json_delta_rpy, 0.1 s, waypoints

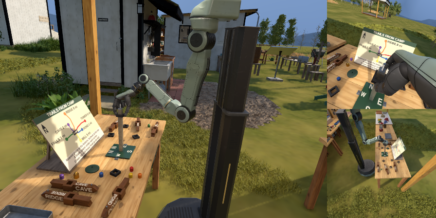R 517 -144 277, 10 36 -93, 98 -19 3, 24, tips 19 26 148, 20 85 150, 8 53 76, -13 51 67. Base. Camera 326 1083 740, -6 -94 -33, -100 5 5

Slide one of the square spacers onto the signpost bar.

{"arm": {"position": {"x": -0.8, "y": -0.9, "z": -51.4}, "rotation": {"roll": 7.0, "pitch": -1.3, "yaw": 0.0}, "grip": 0.08, "thumb": {"thumb_x": 1.6, "thumb_y": 9.2, "thumb_z": -0.9}, "index": {"index_x": 1.2, "index_y": -9.8, "index_z": -1.9}, "middle": {"middle_x": 0.0, "middle_y": 0.0, "middle_z": 0.1}, "ring": {"ring_x": 0.0, "ring_y": -0.8, "ring_z": 1.3}}}
